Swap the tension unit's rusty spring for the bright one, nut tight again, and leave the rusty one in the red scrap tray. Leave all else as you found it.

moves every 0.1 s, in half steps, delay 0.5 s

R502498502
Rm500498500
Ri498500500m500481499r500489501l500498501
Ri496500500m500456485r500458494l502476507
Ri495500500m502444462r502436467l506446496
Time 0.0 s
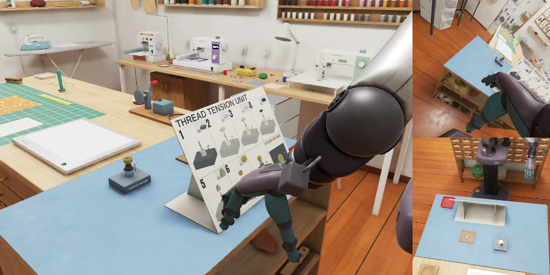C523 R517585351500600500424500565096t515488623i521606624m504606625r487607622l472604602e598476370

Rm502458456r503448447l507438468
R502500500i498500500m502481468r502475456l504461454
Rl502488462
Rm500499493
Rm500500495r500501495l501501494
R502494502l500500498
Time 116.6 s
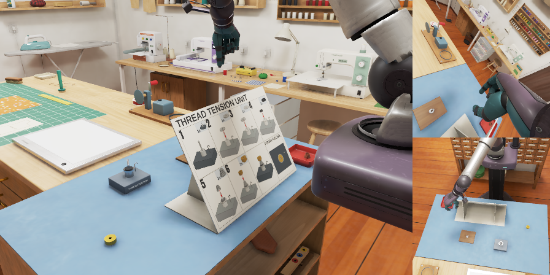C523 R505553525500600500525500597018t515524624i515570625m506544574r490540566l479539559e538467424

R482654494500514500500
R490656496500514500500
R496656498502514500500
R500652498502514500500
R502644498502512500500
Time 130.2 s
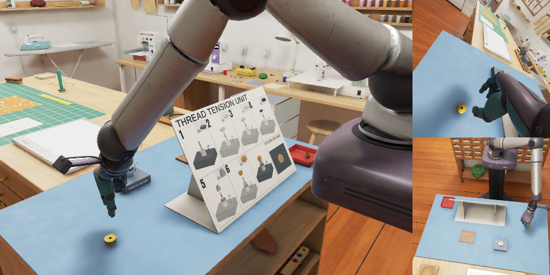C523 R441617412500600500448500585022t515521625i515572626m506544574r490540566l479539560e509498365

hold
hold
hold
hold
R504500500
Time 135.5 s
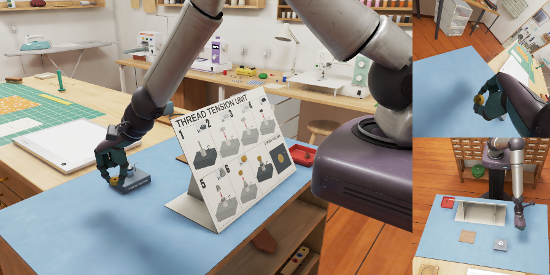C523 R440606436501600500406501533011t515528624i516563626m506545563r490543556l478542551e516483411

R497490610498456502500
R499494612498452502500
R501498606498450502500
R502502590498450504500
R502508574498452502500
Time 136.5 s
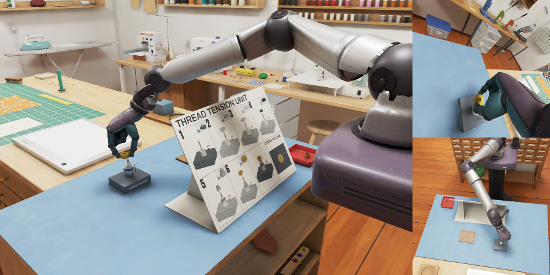C523 R438606471501600500402501478011t515528624i516563626m506545563r490543556l478542551e548527471

R502502502
hold
hold
hold
hold
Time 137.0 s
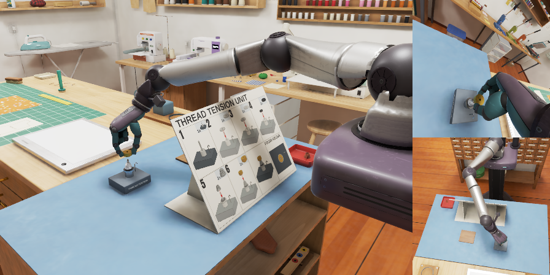C523 R439608476500600500408500460011t515528624i516563626m506545563r490543556l478542551e547536471

R502500496
R500504496
R500508496
R500512498
R502514498
R502514498t503517495
R502514498
R502512500
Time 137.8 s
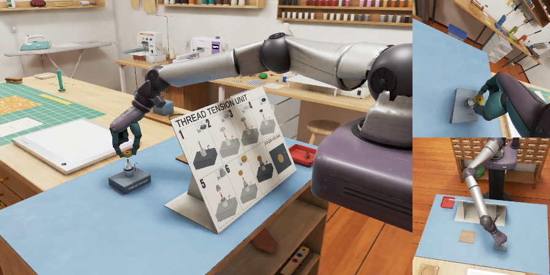C523 R438609476500600500408500460011t515528624i516563626m506545563r490543556l478542551e546537471

hold
hold
R504500498
hold
hold
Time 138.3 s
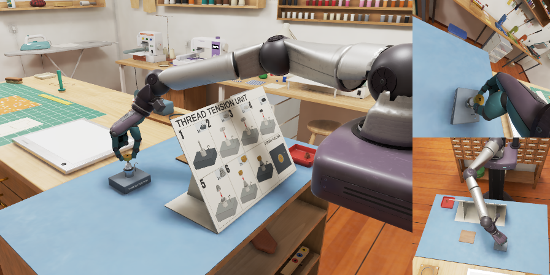C523 R438612476500600500408500460011t516528624i516563626m506545563r490543556l478542551e546538471

R502498498500532500500
R500500496500566500500
R502500498500592500500e469348473
R502502498500598500500
R504502498500596500500
R504502500500592500500
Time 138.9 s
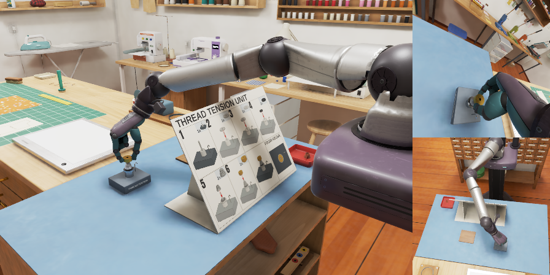C523 R438613476500600500408500461011t516528624i516564626m506545563r490543556l478542551e546538471

R506500502500592502500t506518495
R506500502502592502500e361416312
R504496504502596502500
R504494504502604500500t506515496
R502494504502622500500
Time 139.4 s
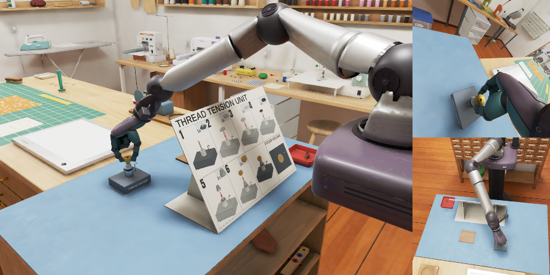C523 R438613476501600500401501515011t513528624i516563625m506545563r490543556l478542551e535509460

R502494504504638500500
R502494502504650500500
R502494500504652500500
R502496498504640498500t499516495
R502496496502628498500
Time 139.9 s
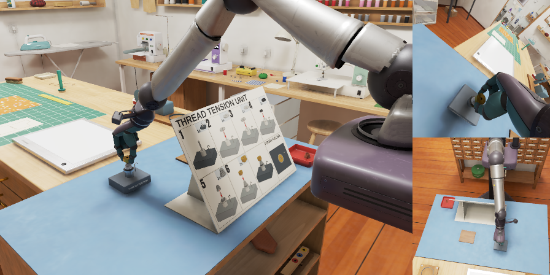C523 R438614476500600498429501571010t516530624i516565626m506545563r490543556l478542551e512499426

R504496494502604498500t500509498i501492498
R504496494500576498500t502501500i500501500
Rt503498500i500502500
R504496496498514500500t503496500i500504500
R504498498498478500500t501493500i500508500m500500502r500499502l500499501
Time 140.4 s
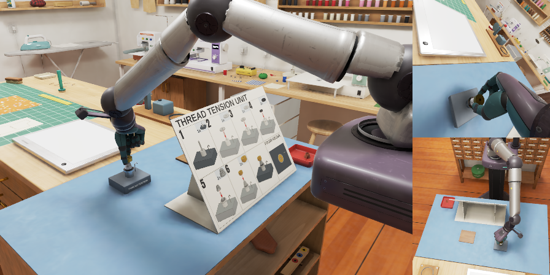C523 R438613477499600500516500599012t517527624i516562625m506545563r490543556l478542551e501516412

R504498498500442500500t498495500i499509499m500499506r500497503l500499503
R504498498500414500500t497498500i499505499r500498506l500499503
R504496498500388500500m500500506r500499504l501498506
R504496498500368500500t498501500i500499500m500500506l500500503
R504498496500352500500m500499505r500501504l500500503
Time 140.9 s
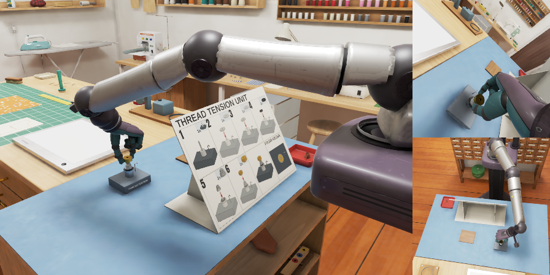C523 R438613477500600500553500585016t519524624i516566626m506545563r490543556l478542551e500527415

R506498496498346500500l500500502
R506500494498354502500r500500502
R504498494498370504500m500500501r500500502
R502496494500386504500r500499501l501500501
R498492496500394504500e631526703
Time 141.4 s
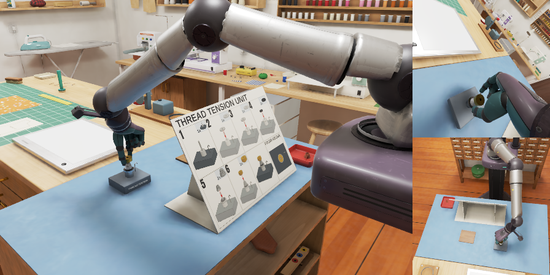C523 R438613477501600500493500600022t516521624i515573625m506544572r490541562l478540557e503507411

R498488500500400504500r500499501e643566702
R496486504500402506500e647608688
R498484508498402506500t500505500i500496500e640640658
R498484512498396506500
R502484514498390506500t500505500i500496500
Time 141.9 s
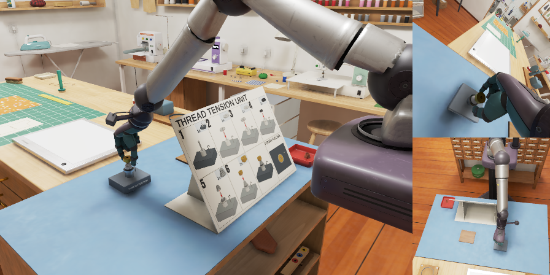C523 R439615476502600499418502558021t515521624i515572625m506543574r490541565l479539559e520499440

R506490512496404506500t500504500i500496500
R506494510496436506500t499500500i500496500
R506496506496466504500i500496500
Ri500496500
Ri500496500
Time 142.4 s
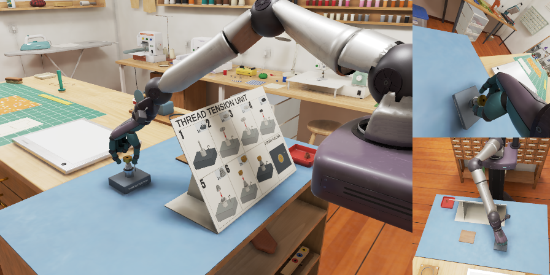C523 R438614475502600501400502495016t515525624i515569625m506543574r490540566l479539559e542522468

Ri500498500
Rt500508498i500494498m500500499r500500499
R502498500500520500500t500511497i501491497m500500497r500500497l500500497
R500498500500554498500t500509498i501493498e496428492
R500498500502586498500i501493498m500500497r500500497
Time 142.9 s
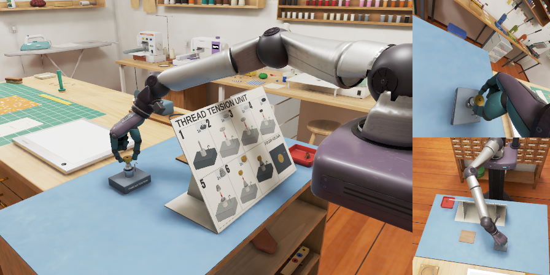C523 R438613476500600500408500460014t515525625i515565625m506543574r490540566l479539559e544533470

R502500500502600500500t501508499m500500497r500500497l501500498
R504500500500600502500m500500497r500500497l501501498
R506500502500598502500t503511498i501493498m500500497r500500497l501501498
R506500504500596502500t504512497i501491498m500500497r500500497l500500498
R506498504502598500500t504513497i502488497m500500497l500500498e359420304
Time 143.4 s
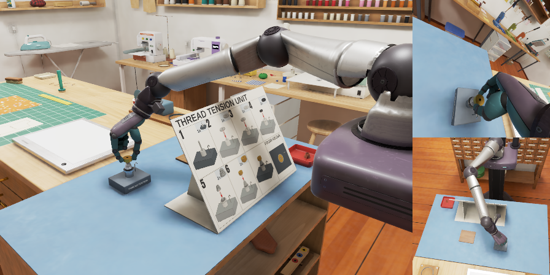C523 R438613476501600500404500473012t514526624i515563625m507543572r490540564l479540557e543525469

R504494506502602500500t504513497i502485496m500500497r500501498l500500498
R504494506504610500500t503514496i503481494m500500497l500501498
R504492506504626500500i503482494r499501498e388536295
R504492504504642500500m500501498r499501499e407568324
R504492504506652500500r499501499l500501499e429594374
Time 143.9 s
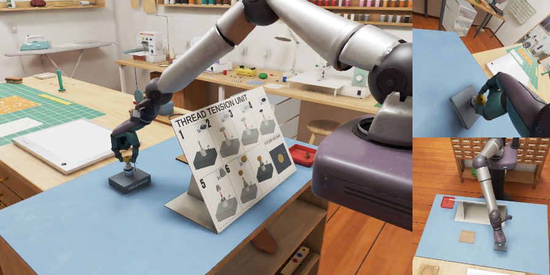C523 R438614476501600499407501537010t514529624i515565625m507544567r491540559l479540554e524500446

R504492502506652500500t499512497i501485496m500501499
R504492498504642498500t499512497i501488496r500501499
R506494496502630498500i501489497
R506496494502602498500t500507499i501496499
R506496494500572498500t501500500i500501500r500500501
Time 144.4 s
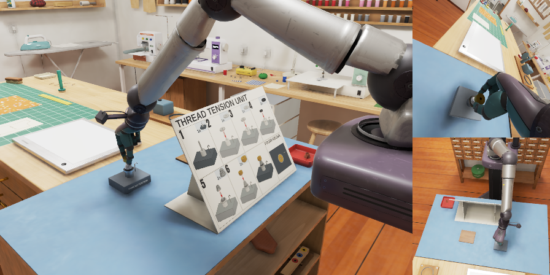C523 R438614477500600498461502592010t517528624i516564625m507544563r490541557l479541552e504505410

R506496494500536498500t502498500i501503500
R506496496498508500500t502496500i501504500
R504498498500470500500t501495500i500507500m500499504r500499502l500499501
R502498500500434500500t499496500i499507500m500498507l501498505
R502498500500404500500t498498500m500499509r500499506l500499504
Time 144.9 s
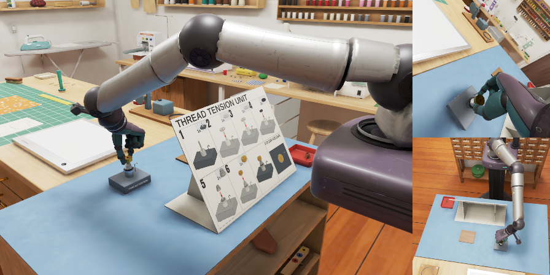C523 R438613477500600500545500589013t515526625i516563625m507545563r490542556l478542551e499527411

R504498498500380500500t498500500i499502500l501498504
R506498496500362500500m499501504l501498503
R506500494500348500500m499500503r500500502l501499503
R506500494498346500500r500500502l500500502
R504500492498358502500m500500501r500500502
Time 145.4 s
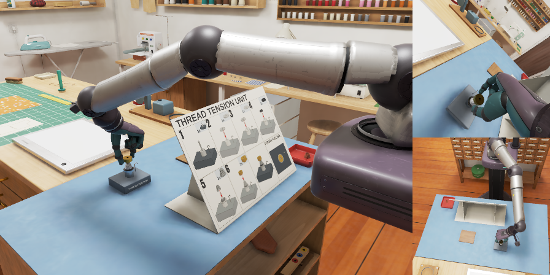C523 R438613477500600500537500593021t517521625i516571625m507543568r490541559l479540554e499520408

R500496494500372504500r500500502l500500502
R498492494500386506500
R496490498500392506500e642534716
R496486500500396506500e648578708
R496484506500396506500t500505500i500497500e647620686
